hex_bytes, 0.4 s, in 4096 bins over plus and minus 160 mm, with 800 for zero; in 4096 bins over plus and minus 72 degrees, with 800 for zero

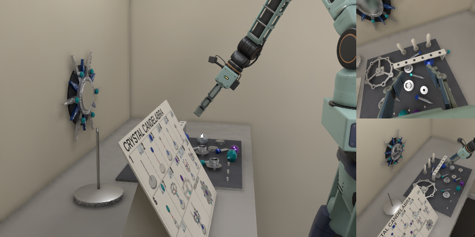R 91 302 1439, -58 81 6, 16 4 99, 70. Base. Camera 1268, 1 23 97, 100 -2 0

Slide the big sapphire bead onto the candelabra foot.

6DAABBB4C8098537B97E4800800800
